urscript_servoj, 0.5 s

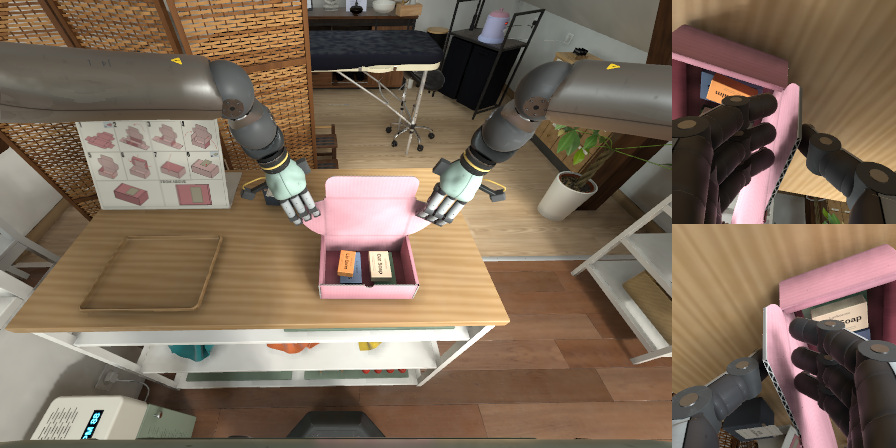R joints 118 48 -122 101 -58 23 -18, 570 -222 1038, 8 30 -95, -96 28 0, 11, tips 0 -15 145, 23 13 146, 0 13 147, -23 14 146. L joints 115 29 -117 99 -54 21 0, 571 70 1040, 7 -30 -95, 96 27 -1, 11, tips 0 15 145, 23 -14 147, 0 -13 147, -23 -13 147. Torso joints 766. Base. Head 0 49. Camera 134 -1 1490, 66 0 -75, 0 -100 0
servoj([2.0661, 0.8302, -2.1266, 1.7626, -1.0207, 0.3996, -0.3056]) # right
rq_move(234) # right
set_thumb([0.000, -0.015, 0.145]) # right
set_index([0.023, 0.013, 0.146]) # right
set_middle([0.000, 0.013, 0.147]) # right
set_ring([-0.023, 0.014, 0.146]) # right
servoj([2.0099, 0.5080, -2.0432, 1.7302, -0.9358, 0.3644, -0.0014]) # left
rq_move(233) # left
set_thumb([0.000, 0.015, 0.145]) # left
set_index([0.023, -0.014, 0.147]) # left
set_middle([0.000, -0.013, 0.147]) # left
set_ring([-0.023, -0.013, 0.147]) # left
set_torso([0.766])
set_base([0.000, 0.000, 0.0000])
set_head([-0.0005, 0.8485])

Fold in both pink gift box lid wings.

servoj([2.0542, 0.8653, -2.0351, 2.0106, -1.0802, 0.0907, 0.5192]) # right
rq_move(255) # right
set_thumb([0.000, 0.000, 0.138]) # right
set_index([0.023, 0.005, 0.143]) # right
set_middle([0.000, 0.006, 0.143]) # right
set_ring([-0.023, 0.006, 0.143]) # right
servoj([1.9943, 0.4748, -1.9449, 1.9113, -1.0608, 0.0839, 0.8120]) # left
rq_move(255) # left
set_thumb([0.000, 0.001, 0.139]) # left
set_index([0.023, -0.007, 0.144]) # left
set_middle([0.000, -0.006, 0.144]) # left
set_ring([-0.023, -0.003, 0.143]) # left
set_base([0.000, 0.000, 0.0002])
set_head([0.0011, 0.8475])
